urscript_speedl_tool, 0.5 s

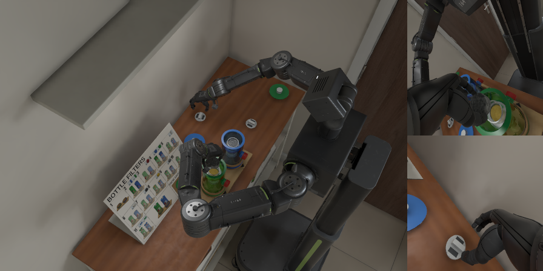R -11 1626 1168, 0 100 0, -96 0 30, 49, tips 12 8 105, 20 70 105, 5 70 105, -8 34 55, -18 33 50. L 50 1461 787, 0 100 0, -81 0 -58, 24, tips 13 -14 104, 13 -64 105, 5 -38 53, -9 -35 47, -18 -35 43. Base. Camera 1704, 0 85 53, 100 0 0

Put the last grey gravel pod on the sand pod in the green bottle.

speedl(in_tool([0.002, -0.001, 0.049, 0.00, 0.00, 0.02]), a=5) # right
rq_move(136) # right
set_thumb([0.000, 0.012, 0.000]) # right
set_index([0.000, -0.014, 0.000]) # right
set_middle([0.000, -0.012, 0.000]) # right
set_ring([0.000, 0.000, 0.000]) # right
set_little([0.000, 0.000, 0.000]) # right
speedl(in_tool([-0.002, 0.003, 0.048, 0.00, 0.00, 0.00]), a=5) # left
rq_move(229) # left
set_thumb([0.003, -0.014, -0.004]) # left
set_index([0.003, 0.014, -0.004]) # left
set_middle([0.000, 0.000, 0.000]) # left
set_ring([0.000, 0.000, 0.000]) # left
set_little([0.000, 0.000, 0.000]) # left
set_base([0.000, 0.000, 0.000])
